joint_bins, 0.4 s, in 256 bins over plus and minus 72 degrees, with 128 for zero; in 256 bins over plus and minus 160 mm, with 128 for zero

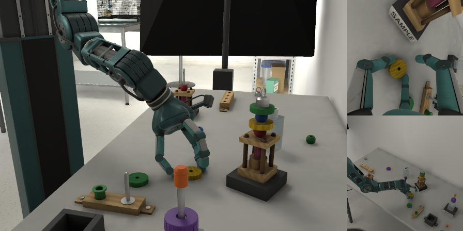R joints 1 21 63 36 -69 42, 620 44 26, 65 -5 -76, 31 -89 33, 54, tips 0 -35 152, 31 18 152, -31 18 152. Torso joints 756. Base. Camera 1097 -422 372, -72 62 -33, 66 75 -1

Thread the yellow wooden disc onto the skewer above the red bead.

128 128 130 128 127 129 54 128 135 126 118 123 125 137 123 125 128 128 128 128
